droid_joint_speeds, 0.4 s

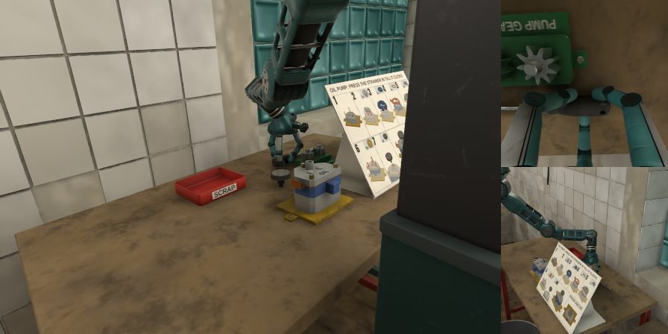R joints 22 42 46 -40 -91 -86, 526 -256 19, 0 0 -100, 43 90 0, 33, tips 0 -22 150, 19 11 150, -26 15 152. Torso joints 752. Base. Camera -215 353 346, 79 -51 -34, -56 -82 -8

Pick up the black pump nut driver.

[0.00, -0.01, 0.09, 0.00, -0.06, -0.05, 0.89, 0.000, -0.004, 0.004, -0.003, 0.006, 0.002, 0.006, -0.002, -0.006, 0.000, 0.000, 0.000, 0.000]
